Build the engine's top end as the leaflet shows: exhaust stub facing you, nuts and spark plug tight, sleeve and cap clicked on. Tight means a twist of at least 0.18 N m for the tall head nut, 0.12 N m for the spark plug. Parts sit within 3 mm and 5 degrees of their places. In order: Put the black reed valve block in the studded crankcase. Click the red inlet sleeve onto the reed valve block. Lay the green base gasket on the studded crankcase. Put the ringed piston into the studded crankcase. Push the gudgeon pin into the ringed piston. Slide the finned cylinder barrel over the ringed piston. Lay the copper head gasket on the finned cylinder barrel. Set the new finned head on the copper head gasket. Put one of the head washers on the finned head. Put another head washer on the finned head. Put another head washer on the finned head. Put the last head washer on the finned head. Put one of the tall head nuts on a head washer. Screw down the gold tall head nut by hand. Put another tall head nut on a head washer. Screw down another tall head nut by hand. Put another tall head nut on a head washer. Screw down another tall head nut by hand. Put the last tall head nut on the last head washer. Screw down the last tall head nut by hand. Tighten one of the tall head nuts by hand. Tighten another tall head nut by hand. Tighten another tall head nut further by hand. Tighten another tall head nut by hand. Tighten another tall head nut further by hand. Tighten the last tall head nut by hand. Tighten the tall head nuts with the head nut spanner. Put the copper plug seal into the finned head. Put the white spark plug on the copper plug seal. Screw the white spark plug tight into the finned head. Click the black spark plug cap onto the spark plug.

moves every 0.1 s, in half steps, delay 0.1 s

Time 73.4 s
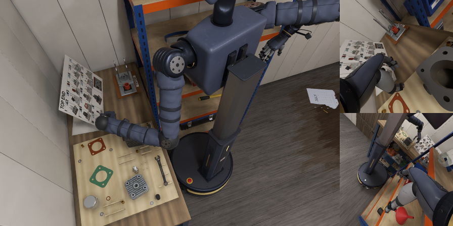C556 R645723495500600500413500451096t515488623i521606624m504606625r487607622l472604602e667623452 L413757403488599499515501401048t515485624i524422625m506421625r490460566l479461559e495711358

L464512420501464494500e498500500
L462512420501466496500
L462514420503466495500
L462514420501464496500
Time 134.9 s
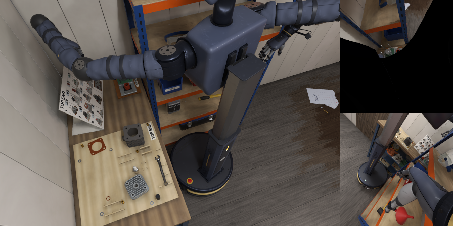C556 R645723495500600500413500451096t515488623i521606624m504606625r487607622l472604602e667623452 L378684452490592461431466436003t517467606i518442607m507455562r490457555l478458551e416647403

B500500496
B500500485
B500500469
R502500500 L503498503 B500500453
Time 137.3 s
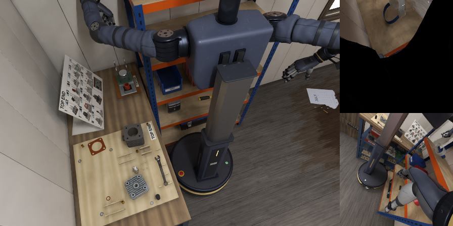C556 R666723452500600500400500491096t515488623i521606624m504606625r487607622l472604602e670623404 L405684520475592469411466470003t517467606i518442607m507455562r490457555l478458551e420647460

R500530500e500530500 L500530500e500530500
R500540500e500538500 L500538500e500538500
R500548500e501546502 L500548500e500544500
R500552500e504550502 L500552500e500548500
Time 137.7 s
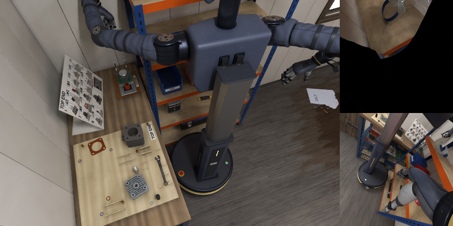C556 R666729452500600500400500491096t515488623i521606624m504606625r487607622l472604602e670629404 L405691520475592469411466470003t517467606i518442607m507455562r490457555l478458551e420653460

R500544500e501542502 L500544500e500542500
R500542500e501540502 L503540500e500540500
R500540500e500540500 L502538499e500540500
R500536500e500538500 L500536500e500538500
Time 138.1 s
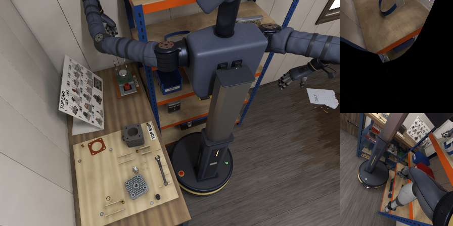C556 R666740452500600500400500491096t515488623i521606624m504606625r487607622l472604602e671639404 L405701521475592469411466470003t517467606i518442607m507455562r490457555l478458551e420663460

R500538500e500538500 L500538500e500538500
R500538500e500538500 L500538500e500538500
R500536500e500538500 L500536500e500538500
R502536499e500538500 L500538500e500538500
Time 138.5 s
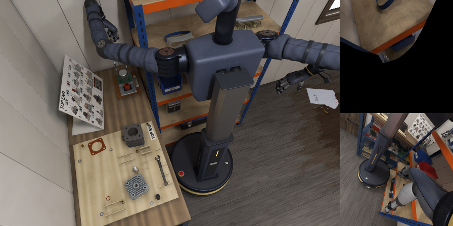C556 R666748452500600500400500491096t515488623i521606624m504606625r487607622l472604602e671648404 L405709521475592469411466470003t517467606i518442607m507455562r490457555l478458551e420671460

R502536499e500536500 L500536500e500536500
R500538500e500538500 L500536500e500536500
R500536500e500538500 L500536500e500538500
R500536500e500538500 L500536500e500538500
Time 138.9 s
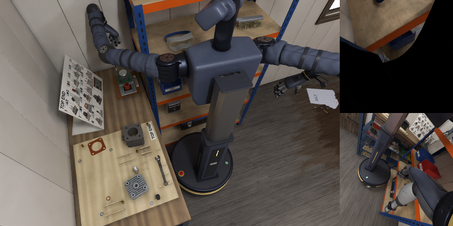C556 R667756452500600500400500491096t515488623i521606624m504606625r487607622l472604602e671656404 L405717521475592469411466470003t517467606i518442607m507455562r490457555l478458551e420679460

R500536500e500536500 L500536500e500536500
R500538500e500538500 L500536500e500536500
R500536500e499536498 L500534500e500538500
R500528500e496532498 L500526500e500536500
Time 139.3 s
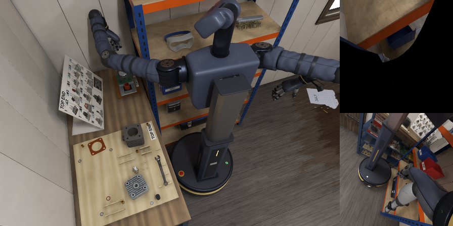C556 R666764452500600500400500491096t515488623i521606624m504606625r487607622l472604602e671664404 L405726521475592469411466470003t517467606i518442607m507455562r490457555l478458551e420688460

R500516500e496520498 L500516500e500522500
hold
hold
hold
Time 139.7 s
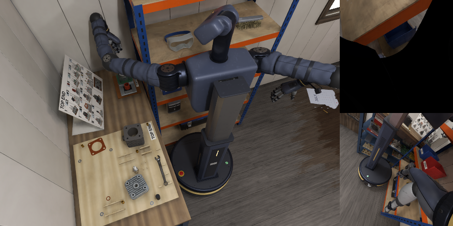C556 R666768452500600500400500491096t515488623i521606624m504606625r487607622l472604602e670669404 L405729521475592469411466470003t517467606i518442607m507455562r490457555l478458551e420693460

hold
hold
R500500500 L506520505498500511500
L511542509496502522500
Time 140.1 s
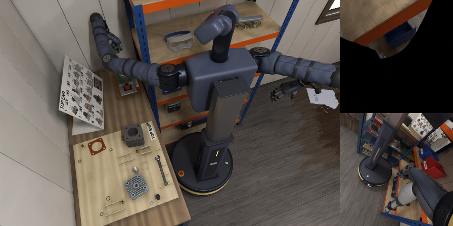C556 R666768452500600500400500491096t515488623i521606624m504606625r487607622l472604602e670668404 L405730521475592469411465470003t517467606i518442607m507455562r490457555l478458551e420692460

L514556512494504529500
L513560515494502532500
L511568512495502524500
L507572507499502513500t500494497i502508495m500500501
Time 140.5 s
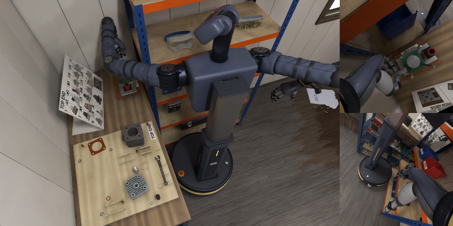C556 R667768452500600500400500491096t515488623i521606624m504606625r487607622l472604602e670668404 L407742523455582465421445473003t517467606i518442607m507455562r490457555l478458551e421696461

L502570503501500504500t500495498i502506496
L500562500t500494497i501507496
L500550500t500495498i500506497
L500536500
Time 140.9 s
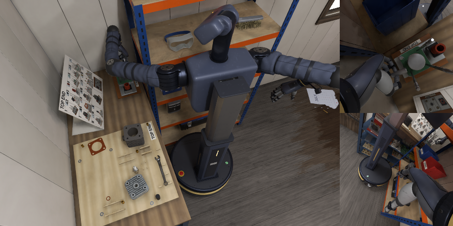C556 R666768452500600500400500491096t515488623i521606624m504606625r487607622l472604602e670668404 L408756524453581465422443474003t517467606i519442607m506455563r490457555l478458551e422702461

L500520500
hold
hold
hold
hold
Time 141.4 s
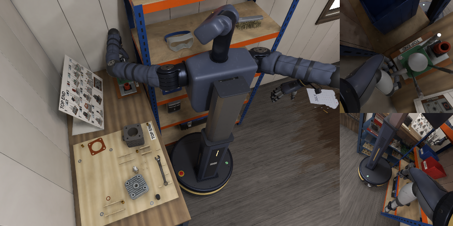C556 R666768452500600500400500491096t515488623i521606624m504606625r487607622l472604602e670668404 L408760524453581465422443474003t517467607i518442607m506455563r490457555l478458551e422704461

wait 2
L502510499501498492500
L505522496504496482500
L506528495505496479500
L504528495505498479500
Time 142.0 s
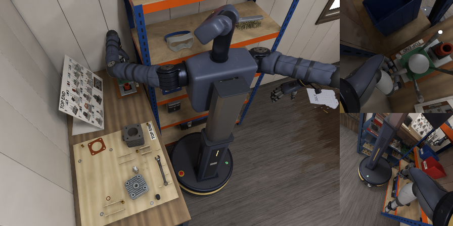C556 R667768452500600500400500491096t515488623i521606624m504606625r487607622l472604602e670668404 L409763523460585466418450471003t517467607i518442607m506455563r490457555l478458551e423705461

L504524495502498486500
L504518492
L504510495
hold
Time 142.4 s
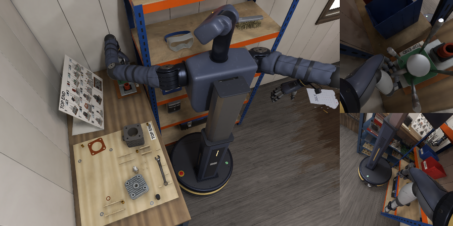C556 R666768452500600500400500491096t515488623i521606624m504606625r487607622l472604602e670668404 L410768522468589467415457470003t517467607i518442607m506455563r490457555l478458551e423708460

hold
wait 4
L500498497502500499500
L501498494
L501500492
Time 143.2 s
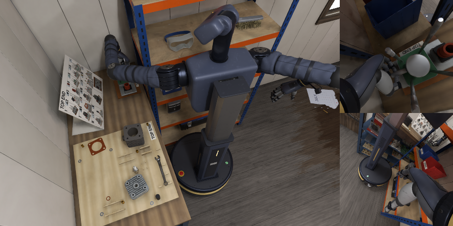C556 R667768452500600500400500491096t515488623i521606624m504606625r487607622l472604602e670668404 L410768522468589467415458470003t517467607i518442607m506455563r490457555l478458551e423708459

L503500493
L503500493
L503500493
hold
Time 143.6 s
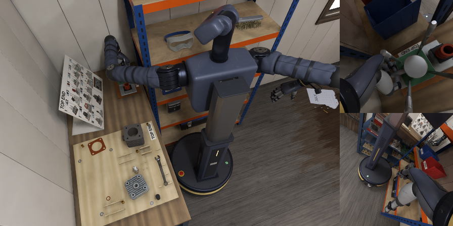C556 R666768452500600500400500491096t515488623i521606624m504606625r487607622l472604602e670668404 L410768521468589467415458469003t517467607i518442607m506455563r490457555l478458551e422708457

hold
hold
hold
hold
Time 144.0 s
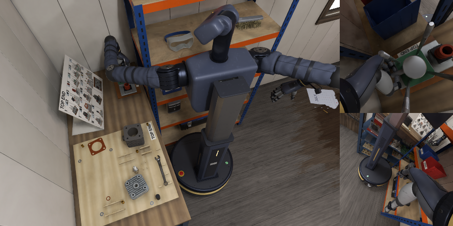C556 R666768452500600500400500491096t515488623i521606624m504606625r487607622l472604602e670668404 L411768520468589467415458469003t517467607i518442607m506455563r490457555l478458551e421708456

hold
L501500494
L503500490
L503500488t502495497
L503500488
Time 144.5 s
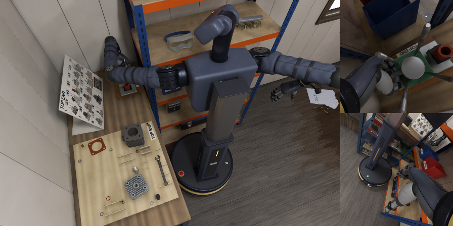C556 R666768452500600500400500491096t515488623i521606624m504606625r487607622l472604602e670668404 L411768519468589467415458469003t517467607i518442607m506455563r490457555l478458551e421708455

hold
hold
hold
Lt500497499i500503499
Lt499500500i500501500
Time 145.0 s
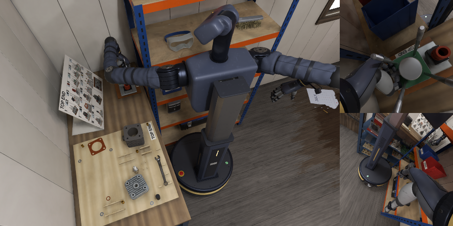C556 R666768452500600500400500491096t515488623i521606624m504606625r487607622l472604602e670668404 L411768517468589467415458469003t518467606i518442607m506455563r490457555l478458551e420708453

Lt500502500i500499500
Lt501503500i500498499
Lt501504500i500496499
Lt500505500i499494500m500501503r500501502l500501501
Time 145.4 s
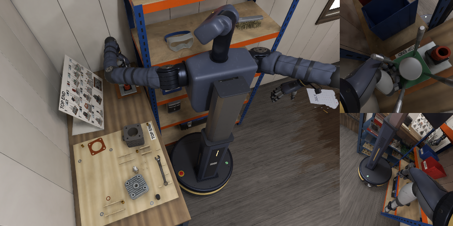C556 R666768452500600500400500491096t515488623i521606624m504606625r487607622l472604602e670668404 L411768517468589467415458469006t518469607i518440607m506455563r490457555l478458551e420708453

Lt499502500m500500506r500502506l501503503
Lm500500506r500501504l501502505
L498500511m500500506r500503504
L492500530m500501505r500501505l500500502e514496537
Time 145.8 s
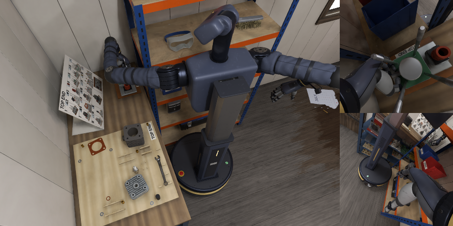C556 R666768452500600500400500491096t515488623i521606624m504606625r487607622l472604602e670668404 L411768517468589467415458469012t517473607i517435607m506456567r490459559l478461553e420708453

L493498537497492500500m500501504l500500502e520494545
L494494526498478501500r500499503
L497492512498468501500r500500502l501500502
L498490504500466503500r500500501
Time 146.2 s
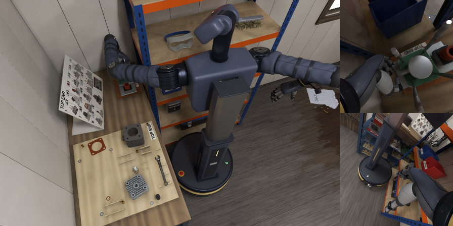C556 R667768452500600500400500491096t515488623i521606624m504606625r487607622l472604602e670668404 L410768524471588464417458463012t517472607i517434607m507457574r490460565l478461557e423707461

L500490503500466503500l500500502
L498490504497466502500
L497492507497468502500l500500501
L497492507500468503500
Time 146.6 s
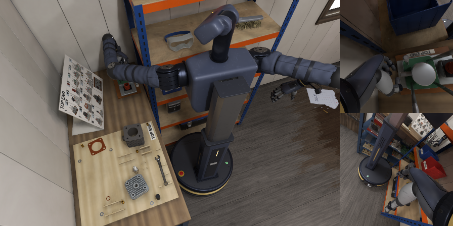C556 R666768452500600500400500491096t515488623i521606624m504606625r487607622l472604602e670668404 L410766524480587456430456444012t517472607i517434607m507457574r490460566l478461559e423707460

L498492504500466503500
L498490501498468501500
L498492501498472501500
L498494504498476501500
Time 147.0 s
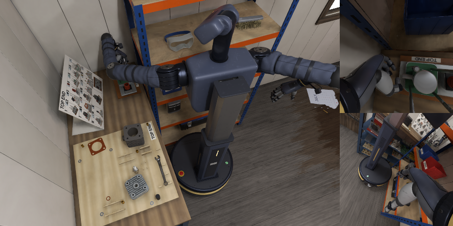C556 R666768452500600500400500491096t515488623i521606624m504606625r487607622l472604602e670668404 L410764525490587451446454429012t517472607i517434607m507457574r490460566l478461560e422706459

L500496503500484500500
L501498502500494500500
hold
hold
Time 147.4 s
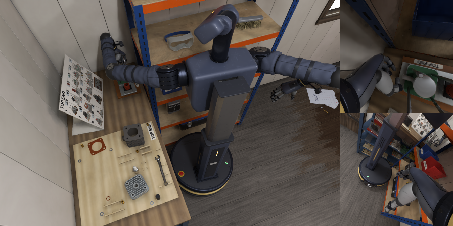C556 R666768452500600500400500491096t515488623i521606624m504606625r487607622l472604602e670668404 L410763525496586450456453423012t517472607i517434607m507457574r490460566l478461560e422706458

hold
L500500500
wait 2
Lt504498501i500496502m500500501
Lt525486502i498478509m499500514r500500505l501500501
Lt543468495i501454508m497472545r498491535l500499516
Lt542452481i504439494m497419544r494449554l492478540
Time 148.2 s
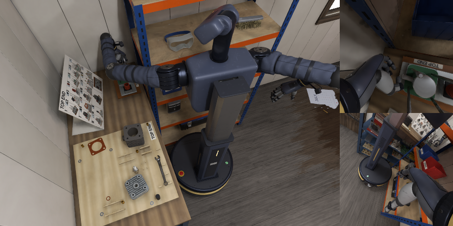C556 R666768452500600500400500491096t515488623i521606624m504606625r487607622l472604602e670668404 L410763525496586450456453424012t526469609i517427612m506458578r490460567l479461560e422706458

Lt521445470i510448480m499399513r492405529l482436536
Lt495453469i508476486m501426485r493413498l481423509
Lt487472482i505491492r499453482l487445487
Lt493491493i501501502m500494495r501488491l496479487
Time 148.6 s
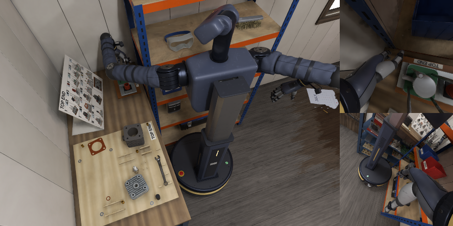C556 R666768452500600500400500491096t515488623i521606624m504606625r487607622l472604602e670668404 L410763525496586450456453424032t568407580i524361601m504359613r482374613l462402603e422706458

Lt497507506i494521517m499520512r502506504l498497497
Lt494522513i491555528m499568515r503543516l502520511
Lt484535513i493578520m501595482r505585497l513561508
Lt472543503i498567505m503574456r506582460l518572481
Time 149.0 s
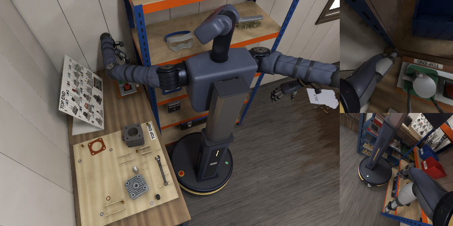C556 R666768452500600500400500491096t515488623i521606624m504606625r487607622l472604602e670668404 L410763525496586450456453424008t556406582i519384620m503383624r484378614l458388594e422706458

Lt473536495m502532458r505547451l513552458
Lt481523496i501516496r502512470l509517464
Lt491511496i500504499m500502493l503502484
Li500503499m500500495r500500494l501500495
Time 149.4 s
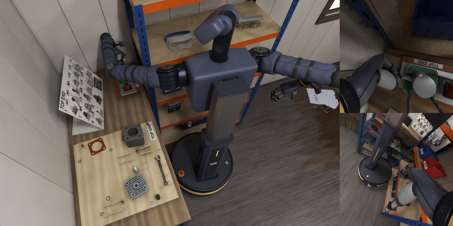C556 R666768452500600500400500491096t515488623i521606624m504606625r487607622l472604602e670668404 L410763525496586450456453424000t528449584i517449625m506456580r490459574l476461569e422706458

L500504497t498502498i500501500
L501508494
L502510489501500502500
L504506485
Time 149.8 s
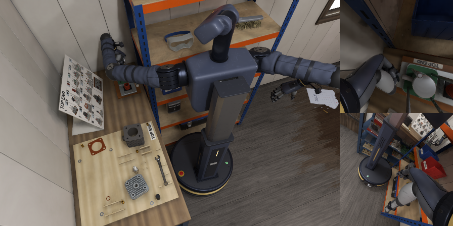C556 R667768452500600500400500491096t515488623i521606624m504606625r487607622l472604602e670668404 L410764525496586450456453424000t522456581i517452624m506456574r490460566l478461559e421707457

L503502483
L504500482
L504500482
L505500484
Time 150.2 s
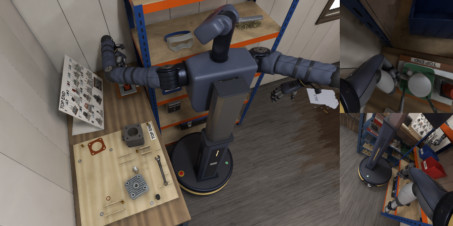C556 R666768452500600500400500491096t515488623i521606624m504606625r487607622l472604602e670668404 L411765521495587450456453423000t521456581i517452625m506456574r490460566l478461559e420707453

L505500484
L504500482e490488483
L504498485e493492483
L504498485e494496485
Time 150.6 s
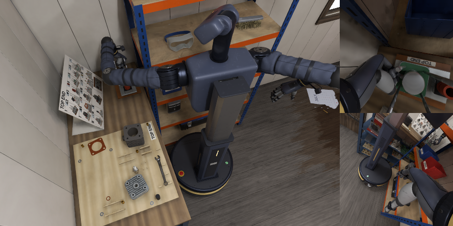C556 R666768452500600500400500491096t515488623i521606624m504606625r487607622l472604602e670668404 L412765518495587450456453423000t521456581i517452624m506456574r490460566l478461559e418706448

L503502488
L501500494
hold
hold
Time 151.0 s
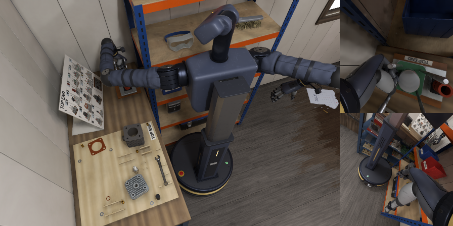C556 R666768452500600500400500491096t515488623i521606624m504606625r487607622l472604602e670668404 L413765515495587450456453423000t521456581i517452624m506456574r490460566l478461559e417705446

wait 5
L497498512500502500500
L493494525
L491488531
L492486533
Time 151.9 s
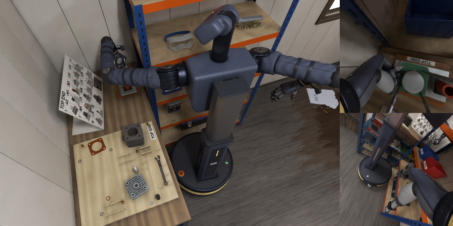C556 R666768452500600500400500491096t515488623i521606624m504606625r487607622l472604602e670668404 L412764519495587450455453424000t521456581i517452624m506456574r490460566l478461559e418705449

L492484530
L492486523
L495492514
hold
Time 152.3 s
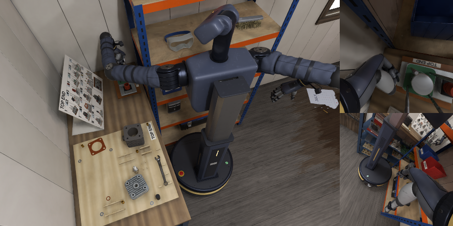C556 R667768452500600500400500491096t515488623i521606624m504606625r487607622l472604602e670668404 L410761525495587450455453424000t521456581i517452624m506456574r490460566l478461559e421705456

hold
hold
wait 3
R500498500 L500496500
R500490500e499490498 L500488500e500486503
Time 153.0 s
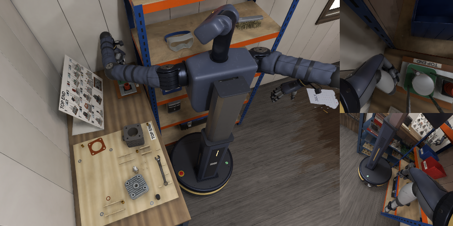C556 R667768452500600500400500491096t515488623i521606624m504606625r487607622l472604602e670668404 L410761525495587450455453424000t521456581i517452624m506456574r490460566l478461559e421705457

R500476500e499478498 L500476500e501474502
R500466500e500466500 L500466500e501464502
R500458497e500458500 L502458499e501458502
R500450500e497450500 L500448500e498452501
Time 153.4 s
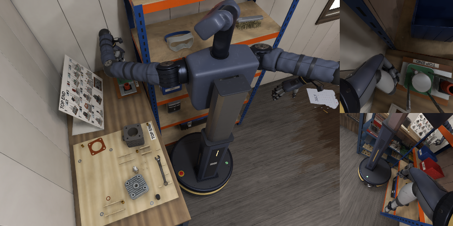C556 R666763452500600500400500491096t515488623i521606624m504606625r487607622l472604602e670664404 L410756525495586450455453424000t521456581i517452624m506456574r490460566l478461559e421700457

R500446500e496450498 L499448498e498454501
R500450500e498454497 L499452498e501456502
R500456500e500456500 L500456500e501456502
R500456500e500456500 L501454502e500454503
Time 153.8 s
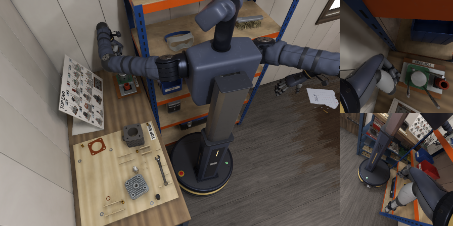C556 R666751452500600500400500491096t515488623i521606624m504606625r487607622l472604602e670653403 L410743525495586450455453424000t521456581i517452624m506456574r490460566l478461559e421690457

R500456500e500456500 L503454500e500456503
R500456500e500456500 L500456500e501456502
R500458500e501456502 L499458498e501456502
R500456500e501456502 L500456500e501454502
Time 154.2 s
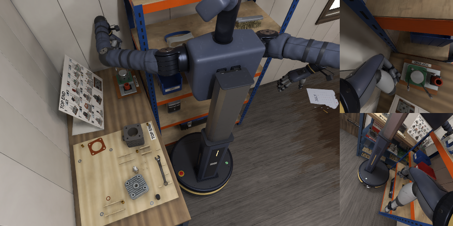C556 R666741452500600500400500491096t515488623i521606624m504606625r487607622l472604602e670644403 L410734525495586450455453424000t521456581i517452624m506456574r490460566l478461559e421680457

R500456500e500456500 L500456500e501454502
R500454500e500454500 L500454500e501454502
R500456500e500454500 L500456500e501454502
R500456500e500456500 L500456500e501454502
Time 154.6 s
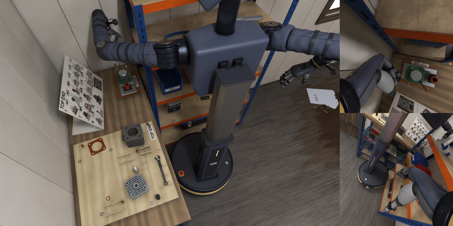C556 R666731452500600500400500491096t515488623i521606624m504606625r487607622l472604602e670634403 L410724525495586450455453424000t521456581i517452624m506456574r490460566l478461559e421670457

R500460500e501458502 L500460500e501456502
R500468500e505462504 L500468500e501460502
R500480500e502476503 L502480499e500474500
hold
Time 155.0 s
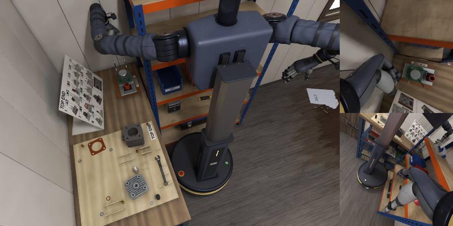C556 R666724452500600500400500491096t515488623i521606624m504606625r487607622l472604602e670625404 L410716525495587450455453424000t521456581i517452624m506456574r490460566l478461559e421661457

hold
R500496500
hold
hold
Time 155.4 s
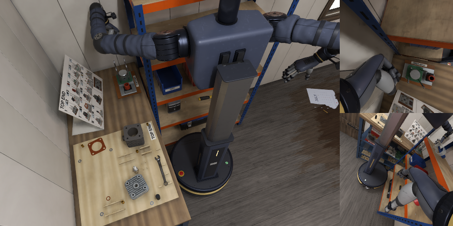C556 R666723452500600500400500491096t515488623i521606624m504606625r487607622l472604602e670624404 L410716525495587450455453424000t521456581i517452624m506456574r490460566l478461559e421660457

L500498500
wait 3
B500500504
B500500515
B500500532
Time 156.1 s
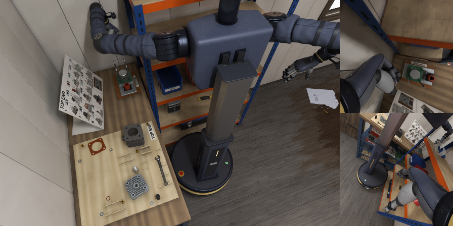C556 R666723452500600500400500490096t515488623i521606624m504606625r487607622l472604602e670623404 L410715525495587450455453424000t521456581i517452624m506456574r490460566l478461559e421660456

R498500501 L496500498 B500500547
L495500496 B500500559
L495500496 B500500566
R498498501 L498500496 B500500569
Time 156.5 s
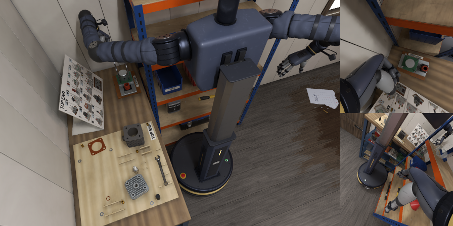C556 R662723466500600500403500478096t515488623i521606624m504606625r487607622l472604602e672624419 L397715505501586450466453419000t521456581i517452624m506456574r490460566l478461559e417659439

B500500567
B500500561
B500500550
R502500499 B500500537
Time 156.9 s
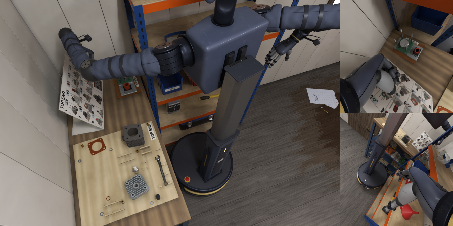C556 R650723487500600500409500459096t515488623i521606624m504606625r487607622l472604602e670624443 L383715471511587451483453413000t521456581i517452624m506456574r490460566l478461559e416659411

L503500503 B500500521
R502500500
R503500497 L501498506
L501498504
